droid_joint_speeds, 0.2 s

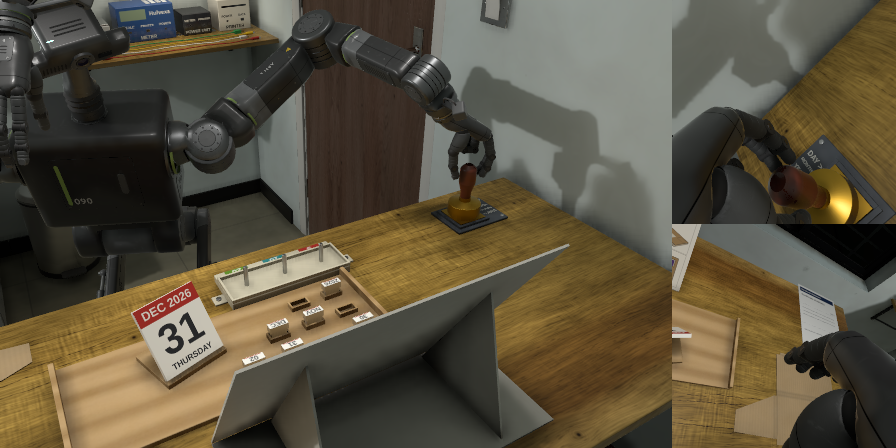R joints 157 12 -81 84 -78 103 -106, 435 21 1144, 0 0 -100, 100 0 0, 96, tips 15 -12 123, 21 106 124, 4 106 125, -13 107 122, -28 104 102. L joints 57 135 -54 94 86 -74 77, 199 746 933, 1 0 -100, 20 -98 0, 40, tips 15 -19 125, 24 -74 125, 6 -74 126, -10 -40 65, -22 -40 58. Torso joints 111. Base. Camera 1246 350 1475, -85 10 -52, 12 99 0

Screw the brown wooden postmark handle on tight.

[0.00, 0.00, 0.00, 0.00, 0.00, 0.00, 0.00, 0.00, 0.000, 0.000, 0.000, 0.000, 0.000, 0.000, 0.000, 0.000, 0.000, 0.000, 0.000, 0.000, 0.000, 0.000, 0.000, -0.79, -0.26, 0.45, -0.51, 0.24, -0.95, 1.50, 0.58, 0.000, 0.000, 0.000, 0.000, 0.000, 0.000, 0.000, 0.000, 0.000, 0.000, 0.000, 0.000, 0.000, 0.000, 0.000, 0.000, 0.000, 0.000, 0.00]
